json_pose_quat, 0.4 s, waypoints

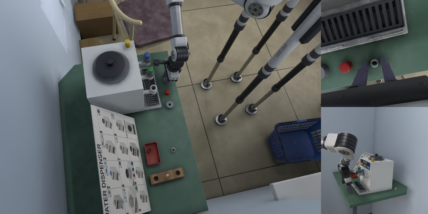R 619 41 18, 20 -3 -98, -10 -99 1, 31. Base. Camera 868 558 1121, -15 -32 -94, -95 30 5
{"arm": {"position": [0.619, 0.041, 0.018], "rotation": [0.010, 0.993, -0.051, 0.103], "gripper": 0.031}, "base": [0.000, 0.000, 0.000]}

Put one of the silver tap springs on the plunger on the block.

{"arm": {"position": [0.620, 0.042, 0.017], "rotation": [0.010, 0.993, -0.050, 0.104], "gripper": 0.009}}
